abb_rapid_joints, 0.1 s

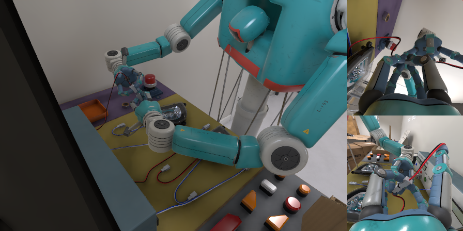R joints 42 8 -16 48 -74 89 -149, 475 -9 1046, -28 96 -7, 79 19 -59, 8, tips 0 -11 110, 80 0 121, 0 11 109, -76 0 122. L joints 22 13 -26 77 -78 55 -11, 454 -7 1001, 13 -98 -13, 96 9 28, 11, tips 0 15 124, 9 0 121, 0 -9 122, -15 0 124. Torso joints 610. Base. Camera 497 575 1403, -20 -75 -63, -97 24 3
T_ROB_R: MoveAbsJ [41.9,7.8,-15.6,47.7,-74.0,88.8,-149.0], vmax, fine, tool0;
T_ROB_R: g_MoveTo 7.9;
T_ROB_R: Set_thumb [0.0,-10.7,110.0];
T_ROB_R: Set_index [79.7,0.0,120.7];
T_ROB_R: Set_middle [0.0,10.6,109.1];
T_ROB_R: Set_ring [-75.9,0.0,122.0];
T_ROB_L: MoveAbsJ [21.7,12.8,-26.2,77.4,-78.4,55.0,-10.6], vmax, fine, tool0;
T_ROB_L: g_MoveTo 10.6;
T_ROB_L: Set_thumb [0.0,14.7,124.3];
T_ROB_L: Set_index [9.1,0.0,121.5];
T_ROB_L: Set_middle [0.0,-9.3,122.1];
T_ROB_L: Set_ring [-15.2,0.0,124.2];
Set_torso [609.8];
Set_base [0.0,0.0,0.0];

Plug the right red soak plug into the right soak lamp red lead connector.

T_ROB_R: MoveAbsJ [41.5,7.6,-15.6,47.7,-74.1,88.4,-149.6], vmax, fine, tool0;
T_ROB_R: g_MoveTo 0.0;
T_ROB_R: Set_thumb [0.0,1.2,100.8];
T_ROB_R: Set_index [81.7,0.0,119.5];
T_ROB_R: Set_middle [0.0,-5.8,95.6];
T_ROB_R: Set_ring [-75.8,0.0,122.1];
T_ROB_L: MoveAbsJ [21.8,12.7,-26.2,77.2,-78.4,55.0,-10.7], vmax, fine, tool0;
T_ROB_L: g_MoveTo 0.0;
T_ROB_L: Set_thumb [0.0,4.4,119.5];
T_ROB_L: Set_index [2.2,0.0,118.5];
T_ROB_L: Set_middle [0.0,-1.7,118.2];
T_ROB_L: Set_ring [-1.2,0.0,117.9];
